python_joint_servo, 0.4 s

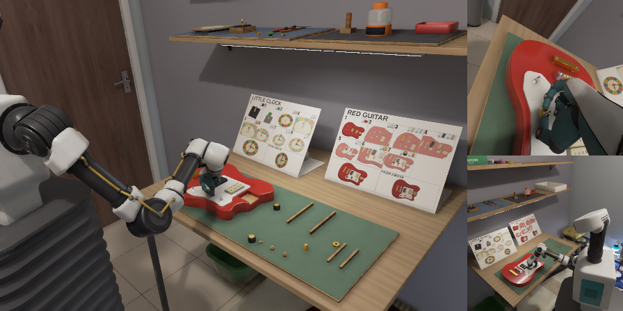R joints 17 29 96 55 -82 -40, 498 -295 833, -1 -1 -100, 68 73 -1, 4, tips 18 33 106, 22 60 107, 6 44 67, -10 40 59, -21 39 54. Torso joints 348. Base. Camera -480 -915 1504, 81 42 -41, 43 -90 -8
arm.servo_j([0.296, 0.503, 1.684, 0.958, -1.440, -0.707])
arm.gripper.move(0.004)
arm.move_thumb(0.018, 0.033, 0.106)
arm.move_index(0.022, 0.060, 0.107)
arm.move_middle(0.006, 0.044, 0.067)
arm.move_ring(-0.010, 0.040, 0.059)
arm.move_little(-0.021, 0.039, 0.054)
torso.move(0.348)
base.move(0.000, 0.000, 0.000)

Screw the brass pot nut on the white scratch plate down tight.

arm.servo_j([0.169, 0.363, 1.845, 0.443, -1.308, -0.067])
arm.gripper.move(0.000)
arm.move_thumb(0.019, 0.046, 0.100)
arm.move_index(0.021, 0.048, 0.099)
arm.move_middle(0.006, 0.045, 0.063)
arm.move_ring(-0.010, 0.042, 0.056)
arm.move_little(-0.021, 0.040, 0.052)
